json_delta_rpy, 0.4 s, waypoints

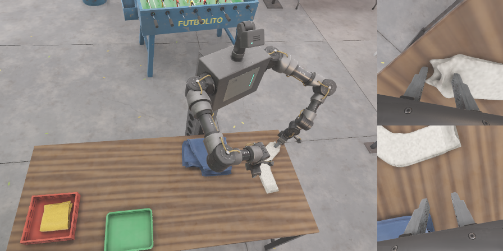R 491 -96 962, 9 19 -98, 90 -43 0, 40. L 399 282 819, -8 -13 -99, 24 -97 11, 44. Base. Camera 717 -806 2239, -44 36 -82, 55 83 8

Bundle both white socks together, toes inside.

{"right": {"position": {"x": 0.0, "y": 0.1, "z": 0.1}}, "left": {"position": {"x": 0.1, "y": 0.1, "z": -7.0}, "rotation": {"roll": 0.0, "pitch": -0.1, "yaw": 0.0}}}
